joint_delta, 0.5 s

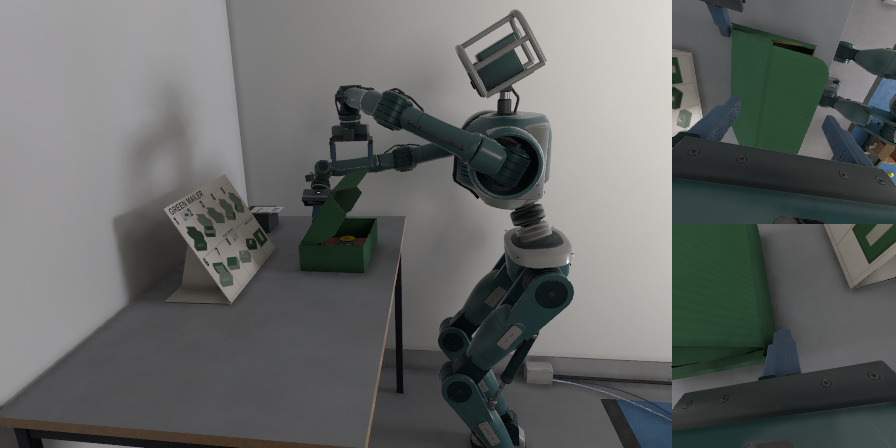R joints 71 25 -69 45 110 -73 -77, 626 -130 71, 4 67 -74, 100 -5 2, 0. L joints 117 -1 -100 64 119 -94 -29, 476 -53 291, -1 1 -100, -100 5 1, 104. Torso joints 359. Base. Camera 232 1535 600, 18 -94 -30, -98 -17 -5

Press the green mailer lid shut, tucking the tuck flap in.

R500500500501500500500503 L496485503483497502503500 B500500500
